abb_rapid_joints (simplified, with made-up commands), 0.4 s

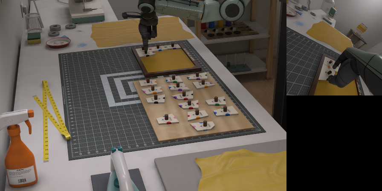R joints 45 28 74 -38 -100 84, 406 -500 59, 0 0 -100, -72 -69 0, 15, tips 19 32 149, 20 80 150, 8 52 90, -13 49 80. Torso joints 779. Base. Camera 1790 1010 795, -60 -67 -44, -73 68 -5
MoveAbsJ [44.9,28.2,74.0,-37.7,-100.4,83.6], v10, fine, tool0;
g_MoveTo 14.7;
Set_thumb [19.4,32.3,148.7];
Set_index [20.3,80.0,150.1];
Set_middle [8.2,52.3,89.5];
Set_ring [-13.4,48.7,79.9];
Set_torso [779.2];
Set_base [0.0,0.0,0.0];

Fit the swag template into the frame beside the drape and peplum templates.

MoveAbsJ [38.7,20.7,88.9,-37.1,-99.8,70.8], v200, fine, tool0;
g_MoveTo 6.9;
Set_thumb [20.4,39.6,147.7];
Set_index [21.3,72.8,149.1];
Set_middle [8.2,52.3,86.7];
Set_ring [-13.4,48.7,76.9];
